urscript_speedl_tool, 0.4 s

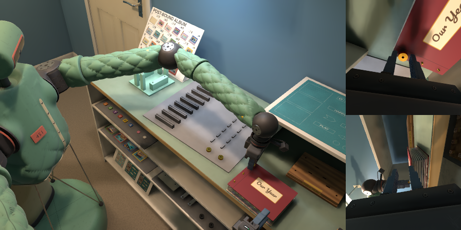R 311 878 478, 74 -1 68, 7 99 -7, 26. L 316 879 696, 0 100 0, -57 0 -82, 30. Base. Camera 1758, 1 67 74, 100 -1 0

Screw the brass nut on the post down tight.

speedl(in_tool([0.000, 0.000, 0.000, 0.00, 0.00, 0.00]), a=5) # right
rq_move(195) # right
speedl(in_tool([0.001, 0.000, 0.001, 0.00, 0.00, -0.01]), a=5) # left
rq_move(255) # left
set_base([0.000, 0.000, 0.000])
